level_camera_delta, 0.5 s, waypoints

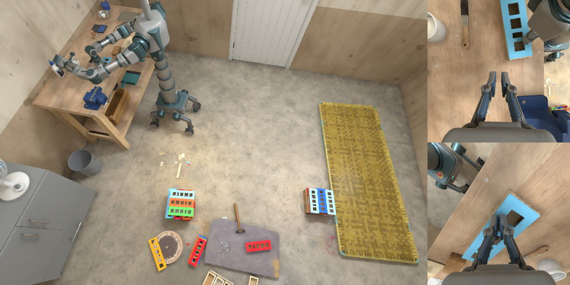R -973 1420 1374, 0 100 1, -85 0 -53, 3. L -1093 1327 1284, 12 90 42, 96 0 -28, 10. Base. Camera 2316, 0 90 43, 100 0 0

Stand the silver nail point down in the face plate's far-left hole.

R500491500500500500501 L500500500 B500500500
